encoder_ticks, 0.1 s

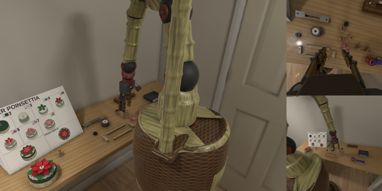R joints 24 18 43 104 4 7 -32, 459 -187 933, 12 -4 -99, 6 -100 5, 58. Torso joints 386. Camera -257 674 1612, 50 -73 -47, -81 -58 4
2322,2258,2536,3235,2096,2128,1685,58,386

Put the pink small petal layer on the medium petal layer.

2375,2333,2502,3163,2047,2230,1719,58,386
